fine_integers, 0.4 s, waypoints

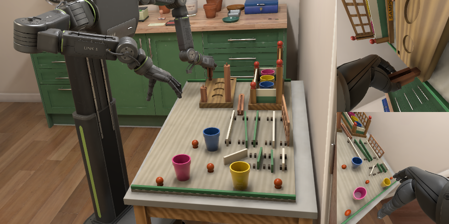R 481 -280 373, 0 0 -100, 77 64 0, 81, tips 13 -10 103, 18 89 104, 3 90 105, -11 90 102, -24 88 86. L 186 640 115, -27 75 -61, -95 -30 7, 23, tips 11 -21 106, 17 -57 107, 1 -55 108, -8 -34 55, -18 -33 50. Base. Camera 1195 -1332 910, -50 75 -43, 85 51 -10
48082,-28005,37256,-13281,-28453,-68,8060,1254,-1036,10329,1775,8900,10427,331,8963,10528,-1054,8992,10217,-2366,8785,8575,18568,63971,11458,-19536,14862,10239,2252,1147,-2076,10580,1740,-5658,10696,124,-5519,10816,-814,-3368,5511,-1806,-3266,5002,0,0,0

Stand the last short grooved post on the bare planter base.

48098,-27928,37252,-13280,-28453,-59,8060,1252,-1034,10329,1776,8898,10428,330,8961,10529,-1056,8989,10218,-2367,8783,8577,18506,63940,10161,-19591,14927,10141,762,1246,-3488,10147,1738,-4752,10549,314,-4289,10367,-819,-3378,5499,-1790,-3268,5011,2,3,0
